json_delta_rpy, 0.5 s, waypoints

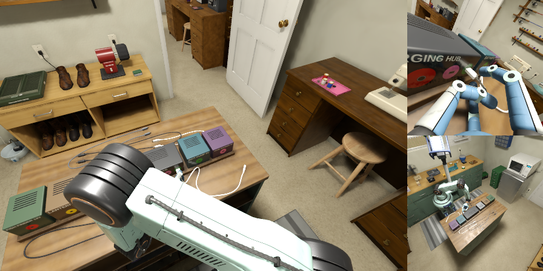R 396 112 913, 60 -80 -2, -80 -60 3, 30, tips 0 28 102, 19 5 143, -20 6 146. Base. Camera 43 175 1527, 60 -28 -75, -43 -90 0

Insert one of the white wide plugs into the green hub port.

{"arm": {"position": {"x": -27.0, "y": 26.3, "z": 40.3}, "rotation": {"roll": -0.4, "pitch": -0.9, "yaw": 0.0}, "grip": 0.23, "thumb": {"thumb_x": 0.0, "thumb_y": -0.1, "thumb_z": -0.1}, "index": {"index_x": -1.6, "index_y": 1.5, "index_z": 1.5}, "middle": {"middle_x": -7.0, "middle_y": -2.5, "middle_z": 0.0}}, "base": {"forward": 0.0, "left": 0.2, "turn_left": 0.0}}
